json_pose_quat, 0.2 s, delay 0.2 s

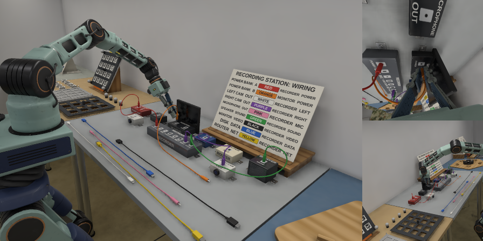R 672 135 80, 22 -54 -81, 92 39 0, 10. Base. Camera -103 -822 533, 61 70 -37, 76 -64 3
{"arm": {"position": [0.672, 0.135, 0.080], "rotation": [0.252, 0.526, 0.794, -0.170], "gripper": 0.010}, "base": [0.000, 0.000, 0.000]}

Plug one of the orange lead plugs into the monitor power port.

{"arm": {"position": [0.671, 0.134, 0.068], "rotation": [0.257, 0.530, 0.793, -0.156], "gripper": 0.000}}
